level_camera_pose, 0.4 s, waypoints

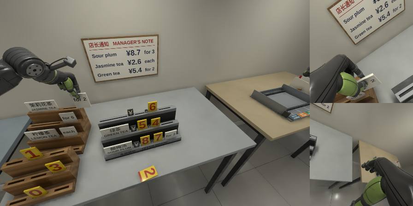R 391 135 249, 0 100 0, 15 0 99, 96, tips 15 -12 123, 21 106 124, 4 106 125, -13 107 122, -28 104 102. L -337 309 465, 12 99 9, 21 6 -98, 0, tips 15 -38 124, 16 -55 125, 6 -45 64, -10 -42 58, -21 -41 52. Base. Head 9 37. Camera 611, 0 61 79, 100 0 0
R598534312500600500515500599096t500500500i500500500m500500500r500500500l500500500 L416577366512599509521506402000t500500500i500500500m500500500r500500500l500500500 B500500500 E500500

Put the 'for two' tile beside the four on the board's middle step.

L455584356511599508530505405000t501493498i501507498r500501500
